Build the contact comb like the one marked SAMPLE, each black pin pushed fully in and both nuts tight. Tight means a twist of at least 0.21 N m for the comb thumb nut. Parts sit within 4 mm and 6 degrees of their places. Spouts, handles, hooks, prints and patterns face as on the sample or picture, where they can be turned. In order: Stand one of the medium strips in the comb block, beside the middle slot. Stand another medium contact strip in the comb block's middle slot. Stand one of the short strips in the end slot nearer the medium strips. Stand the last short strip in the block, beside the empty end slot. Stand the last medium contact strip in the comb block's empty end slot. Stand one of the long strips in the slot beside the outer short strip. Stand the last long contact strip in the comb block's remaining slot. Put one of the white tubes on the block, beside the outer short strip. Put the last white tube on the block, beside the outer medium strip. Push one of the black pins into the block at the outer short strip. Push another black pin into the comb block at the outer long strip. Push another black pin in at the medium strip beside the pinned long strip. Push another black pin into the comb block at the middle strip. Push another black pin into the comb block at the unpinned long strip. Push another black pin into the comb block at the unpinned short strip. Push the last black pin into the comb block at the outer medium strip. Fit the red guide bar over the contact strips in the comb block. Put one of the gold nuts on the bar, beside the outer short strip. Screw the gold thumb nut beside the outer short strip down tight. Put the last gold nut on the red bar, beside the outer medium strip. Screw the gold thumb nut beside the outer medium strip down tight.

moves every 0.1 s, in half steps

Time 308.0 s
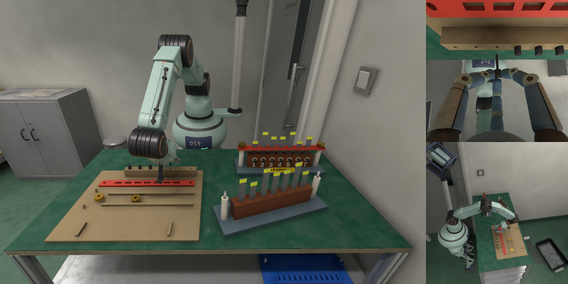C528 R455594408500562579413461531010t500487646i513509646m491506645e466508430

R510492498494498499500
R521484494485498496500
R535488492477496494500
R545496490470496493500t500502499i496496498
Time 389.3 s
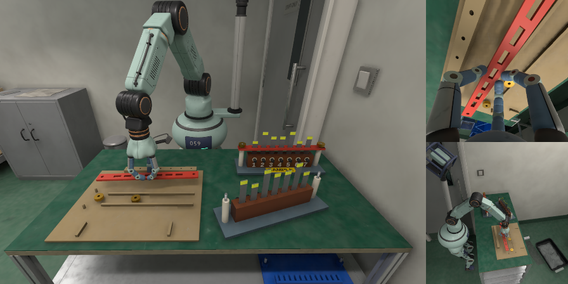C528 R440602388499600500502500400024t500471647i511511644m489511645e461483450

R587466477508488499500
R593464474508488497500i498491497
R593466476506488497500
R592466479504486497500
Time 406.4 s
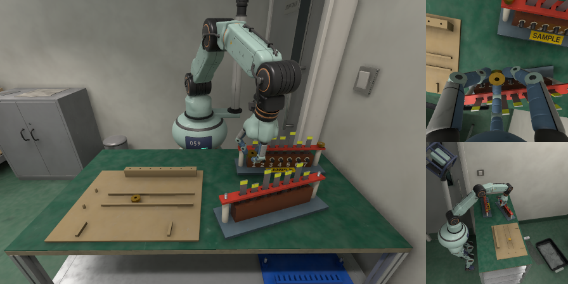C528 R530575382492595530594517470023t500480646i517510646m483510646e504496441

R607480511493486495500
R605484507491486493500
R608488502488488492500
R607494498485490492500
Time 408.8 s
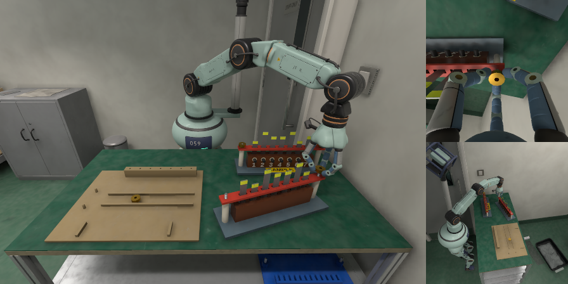C528 R581588377500600500598500478023t500480646i516510646m482509646e528510444

R500510500
R500508500
R500506500
Ri490494495m513493494
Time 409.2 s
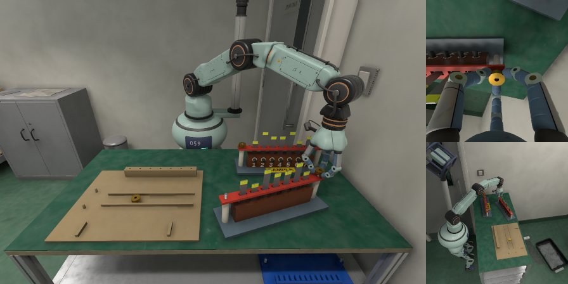C528 R581589377500600500598499478023t500480646i516510646m482509646e528511444

hold
hold
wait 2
R498498502500532500500t500506497i492495496m511495495
R498498502500566500500t499505498i494496497m509496496
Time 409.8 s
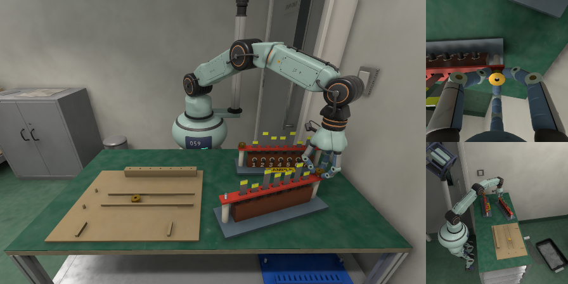C528 R581590377500600499595499469024t500480646i517510646m483510647e528511444

R498498500502586500500t500504499i495497498m508495497
R498498502502598498500t500503499i495498498m506495497
R500498502500600498500
R500500500500588500500t500502500i496499499m504496498
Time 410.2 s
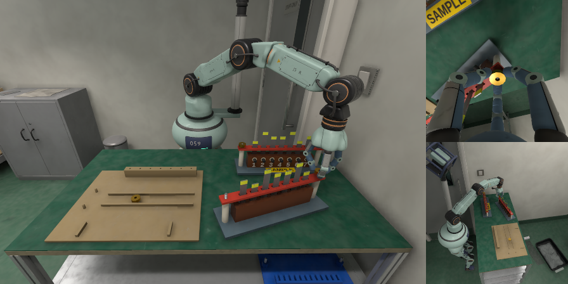C528 R581590377500600499552499415025t500480646i518510647m483511647e528511444

R498500500502552500500t500501500i498499500m501499500
Rt500499500i501500500m499501500
R500500500500502500500t500497500i502501500m497501500
R500500500t500495499i504503499m495502499
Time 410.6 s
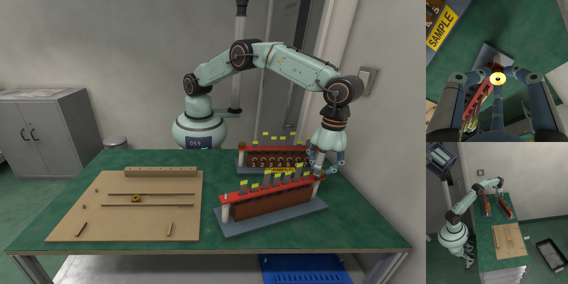C528 R581589377500600500531500405028t500479646i520511647m482513647e528511444

Rt500491500i508505499m491504500
Rt500492500i506504500
Rm495502500
hold
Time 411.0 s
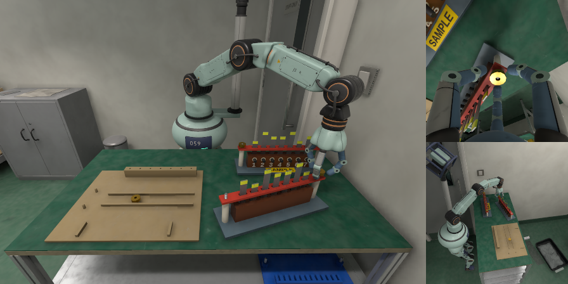C528 R581589377500600500532500405045t500470646i527515647m474516647e528511444

hold
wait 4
R504498497498500498500
R529494481491500493500
R549492465486500490500
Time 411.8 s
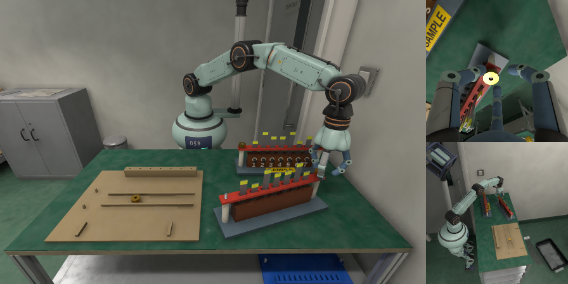C528 R585589374503600496532495405046t500468646i527515647m474516646e529512444

R538496459488500492500
R510498460
R476500467t500502500
R458502477
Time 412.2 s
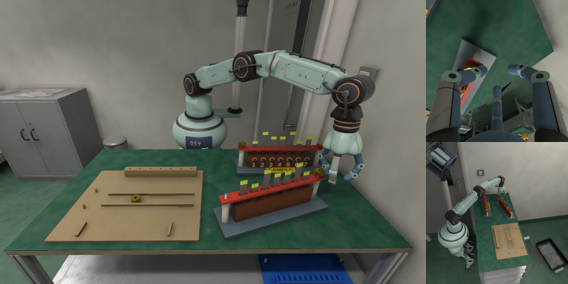C528 R587588367506599492531490405042t500475645i527515647m474516646e530520441

R442500491
R445502511t500492503
R470502529t500490503
R496502535t500491502
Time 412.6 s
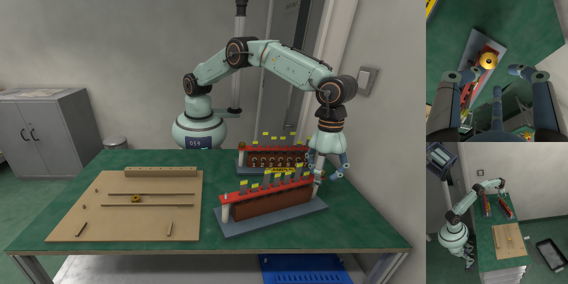C528 R578588370506599492531490405046t500469647i527515647m474516646e524509443

R521500527t500498500
R539500518
R548500506t500503499
R547502492t500506499
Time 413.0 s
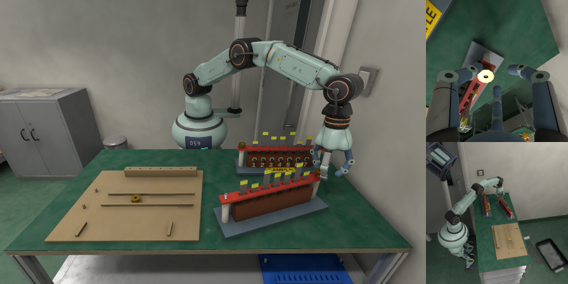C528 R586588373506599492532490406050t500463648i527515647m474516646e528510445

R531502477t500508498
R504502465t500508498
R477500469t500503499
R456500477t500502500
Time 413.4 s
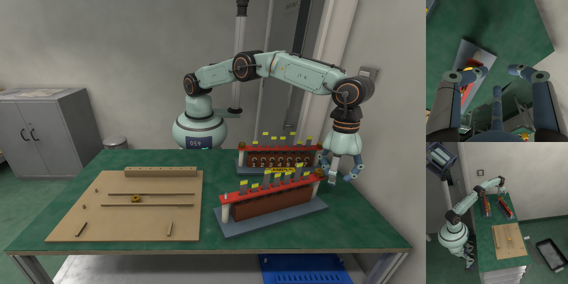C528 R588589368506599492531490405043t500474645i527515647m474516646e530520441

R444498493
R447500511t500492503
R472502527t500490503
R497502533t500491502
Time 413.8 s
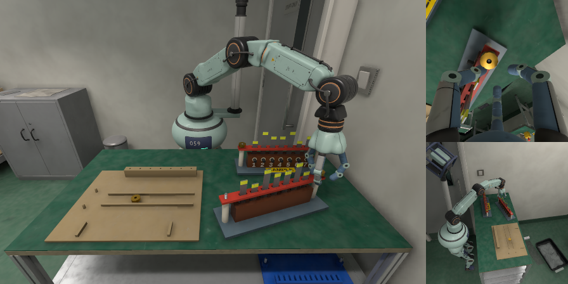C528 R578588370506599492531490406045t500469647i527515647m474516646e524509443

R523500527t500498500
R539500518
R548500506
R547502490t500506499
